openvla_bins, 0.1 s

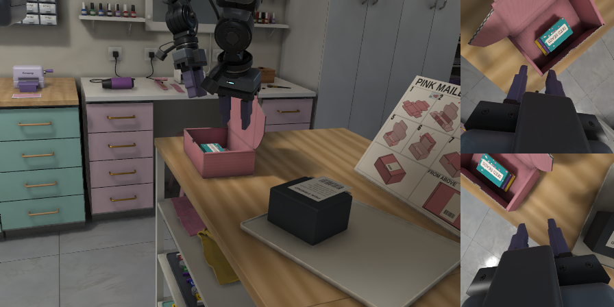R 12 -74 930, 2 76 65, 92 24 -31, 37. L -94 -174 1211, 21 97 8, -51 18 -84, 34. Base. Camera 1276, 6 -94 -33

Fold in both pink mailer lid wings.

141 122 131 136 107 119 100 136 118 141 122 152 130 93 128 128 128
